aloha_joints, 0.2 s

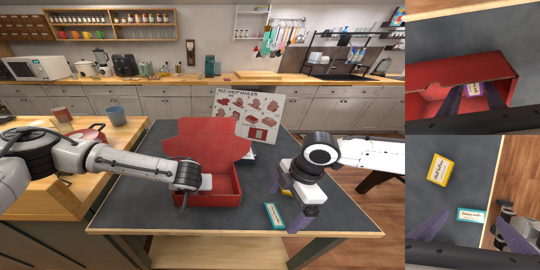R joints 104 60 -114 118 91 -77 -33, 393 -265 61, 0 0 -100, -100 0 0, 119. L joints 90 19 -108 108 55 -75 98, 492 36 29, 47 0 -88, 0 100 0, 47. Torso joints 392. Base. Head 0 34. Camera 159 0 517, 83 0 -57, 0 -100 0
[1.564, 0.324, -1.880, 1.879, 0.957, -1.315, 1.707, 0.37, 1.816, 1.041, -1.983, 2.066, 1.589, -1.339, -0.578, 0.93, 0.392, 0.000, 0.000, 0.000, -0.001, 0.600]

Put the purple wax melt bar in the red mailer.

[1.551, 0.328, -1.886, 1.873, 0.942, -1.300, 1.703, 0.46, 1.816, 1.041, -1.983, 2.066, 1.590, -1.340, -0.579, 0.93, 0.392, 0.000, 0.000, 0.000, -0.001, 0.600]
